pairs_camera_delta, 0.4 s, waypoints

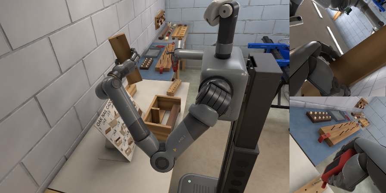R 241 -265 1564, 9 79 61, -7 -60 79, 35, tips 17 20 124, 26 71 125, 6 72 125, -14 65 121. L -91 -182 921, -19 -69 70, -95 31 5, 69, tips 17 -4 124, 27 -89 125, 6 -90 124, -16 -90 121. Base. Camera 892, -8 -82 -57

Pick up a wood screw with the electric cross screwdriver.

R: position x=+1 y=+5 z=+2 rotation rx=-0.1 ry=+0.0 rz=+0.0 grip=-15 thumb thumb_x=+7 thumb_y=+52 thumb_z=-26 index index_x=-3 index_y=-33 index_z=-13 middle middle_x=+0 middle_y=-18 middle_z=-6 ring ring_x=+0 ring_y=-7 ring_z=-2 | L: position x=+0 y=+0 z=-1 rotation rx=+0.1 ry=+0.0 rz=+0.0 grip=-15 thumb thumb_x=+2 thumb_y=-33 thumb_z=-4 index index_x=+0 index_y=+18 index_z=-1 middle middle_x=+0 middle_y=+11 middle_z=-1 ring ring_x=-2 ring_y=+5 ring_z=+0 | base forward=+0 left=+0 turn_left=+0.0
